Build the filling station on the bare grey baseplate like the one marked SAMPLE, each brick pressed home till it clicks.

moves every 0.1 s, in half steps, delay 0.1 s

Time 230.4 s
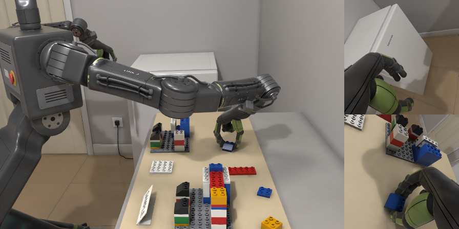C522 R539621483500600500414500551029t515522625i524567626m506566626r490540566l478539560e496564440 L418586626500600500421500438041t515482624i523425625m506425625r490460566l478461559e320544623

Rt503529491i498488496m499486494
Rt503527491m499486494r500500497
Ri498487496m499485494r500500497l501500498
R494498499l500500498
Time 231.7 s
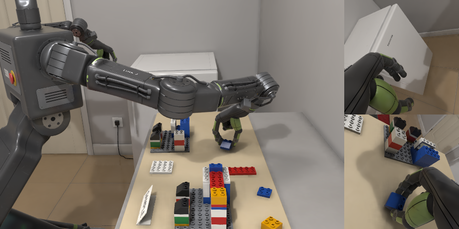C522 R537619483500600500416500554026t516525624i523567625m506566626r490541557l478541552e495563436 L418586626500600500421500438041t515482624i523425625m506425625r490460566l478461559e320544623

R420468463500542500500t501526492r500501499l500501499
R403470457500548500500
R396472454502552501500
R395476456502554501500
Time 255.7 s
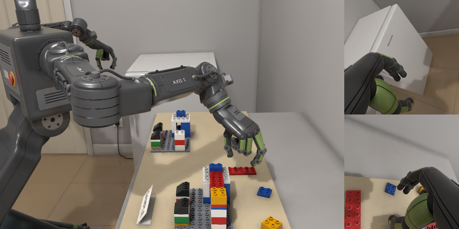C522 R539604426499600500579501438051t515513624i524579625m506580625r490541566l478539559e457549394 L418586626500600501421500438041t515482624i523425625m506425625r490460566l478461559e320545623

R520520384500520500500
R519522388500518500500
R515522401499516497500
R511522419499514497500
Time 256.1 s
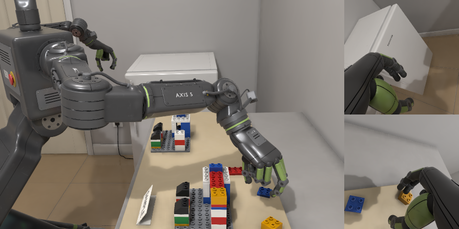C522 R544609401499600501569501428051t515513624i524579625m506580625r490541566l478539559e453548393 L418586626500600501421500438041t515482624i523425625m506425625r490460566l478461559e320545623

R505520445500510500500
R502518468500506500500e520506509
R498512486
R497502497
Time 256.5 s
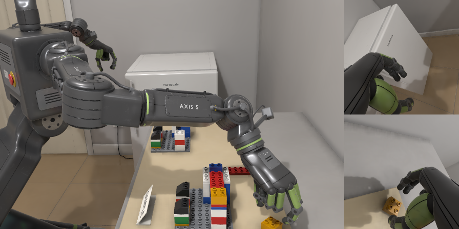C522 R546614387499600501563501423051t515513624i524579625m506580625r490541566l478539559e454549393 L418586626500600501421500438041t515482624i523425625m506425625r490460566l478461559e320545623

hold
hold
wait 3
R494498504
hold
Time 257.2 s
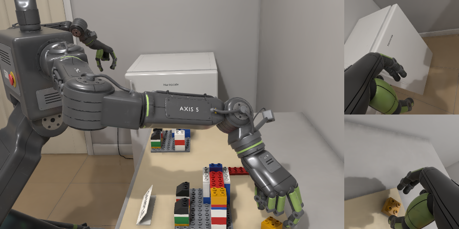C522 R546614387500600500563500423051t515513624i524579625m506580625r490541566l478539559e454549393 L418586626500600501421500438041t515482624i523425625m506425625r490460566l478461559e320545623

hold
hold
R493518501500502500500t500505500i500495500m500495500
R489534499500504500500
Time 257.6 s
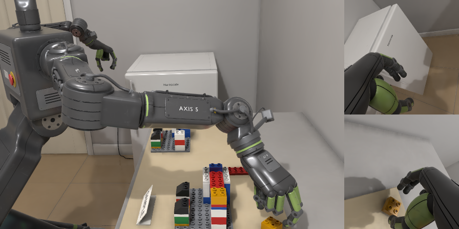C522 R546615387500600500563500422051t515513624i524579625m506580625r490541566l478539559e454549393 L418586626500600501421500438041t515482624i523425625m506425625r490460566l478461559e320545623

R492532498t500505500i500495500m500495500
R496522500t500504500i500495500m500495500
Rt500504500i500495500m500495500
Ri500495500m500495500
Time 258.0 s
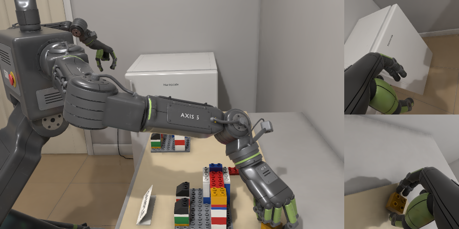C522 R545621387500600500562500421039t515519624i524573625m506573625r490541566l478539559e455549393 L418586626500600501421500438041t515482624i523425625m506425625r490460566l478461559e320545623

Rt500503500i500495500m500495500
Rt500504500i500495500m500495500
Ri500495500m500495500
Rt500501500i500495500m500495500
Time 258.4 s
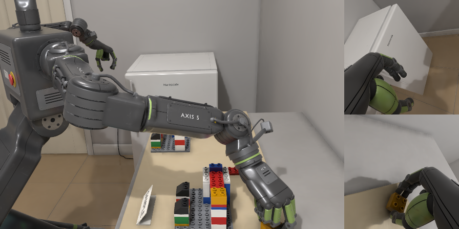C522 R545621387500600500562500421029t515522624i524567626m506567626r490541566l478539559e455549393 L418586626500600501421500438041t515482624i523425625m506425625r490460566l478461559e320545623

Rt500505499i500497499m500498499r500500499
Rt501515497i499494498m500494497r500500497l501501498
Rt502525493i498490496m499491495
R497486503t502526492i498489496m499489495r500500497l501501497
R495468506t502526492i498487496m499488495r500500497
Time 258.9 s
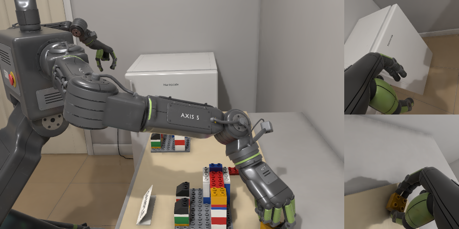C522 R545621387500600500562500421027t515524624i524565625m506565625r490541564l479540558e455549393 L418586626500600501421500438041t515482624i523425625m506425625r490460566l478461559e320545623

R489450519498494499500m500488496l500500498
R482440534498486499500r500500497l500500498
R474434561500474500500r500500497l500500498e479504493
R466434583500466500500e479506493
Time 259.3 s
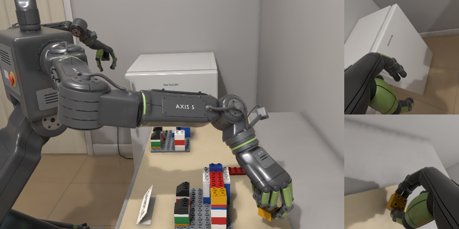C522 R544612391500600499566499425026t515524624i523565625m506565625r490541561l479540555e451548392 L418586626500600501421500438041t515482624i523425625m506425625r490460566l478461559e320545623

R461442599500460500500i499487496r500501497l500501498e483502494
R459452604502456501500e490502498
R459462609502456501500
R458472611502456501500r499501498l500501498
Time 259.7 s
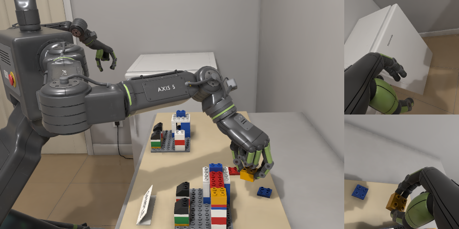C522 R537600411500600500584500446026t515524624i524565625m507565625r490541558l479541553e445549390 L418586626500600501421500438041t515482624i523425625m506425625r490460566l478461559e320545623

R457482612499454502500
R458494611502454501500e519502507
R461524603502458501500e522502506
R466554588502464501500e525500507
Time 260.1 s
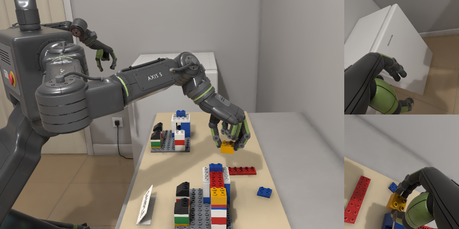C522 R529596434500600500597500477026t515524624i524565625m507565625r490542556l478542551e444549390 L418586626500600500421500438041t515482624i523425625m506425625r490460566l478461559e320545623

R479572556502478501500
R488574525502490501500
R495562506
R496542500
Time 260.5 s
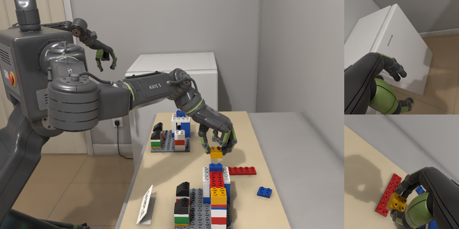C522 R524609447500600500600500494026t515524624i524565625m507565625r490542556l478542551e448548391 L418586626500600500421500438041t515482624i523425625m506425625r490460566l478461559e320545623

R496520500
hold
hold
hold
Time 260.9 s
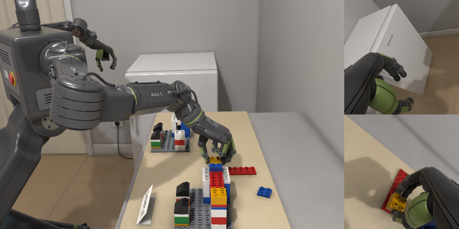C522 R524615447500600500600500495026t515524624i524565625m507565625r490542556l478542551e450548391 L418586626500600501421500438041t515482624i523425625m506425625r490460566l478461559e320545623

hold
R498498499
hold
R498498499
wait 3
R497510503500502500500
R497518503497504501500
